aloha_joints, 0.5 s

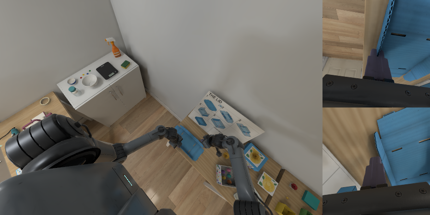R joints 45 18 -67 55 -62 -28 28, 500 -120 63, 0 16 -99, -98 18 3, 0. L joints -6 -6 -12 80 -39 -62 -43, 349 -9 32, 5 -43 -90, 100 -1 6, 2. Torso joints 727. Base. Camera 202 42 936, 29 28 -92, 71 -71 0
[-0.109, -0.096, -0.213, 1.400, -0.684, -1.075, -0.753, 0.02, 0.779, 0.319, -1.162, 0.957, -1.089, -0.482, 0.487, 0.00, 0.727, 0.000, 0.000, 0.000]

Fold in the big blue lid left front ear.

[-0.109, -0.095, -0.211, 1.388, -0.684, -1.067, -0.756, 0.00, 0.681, 0.347, -1.102, 0.956, -1.021, -0.502, 0.626, 0.00, 0.726, 0.000, 0.000, 0.000]
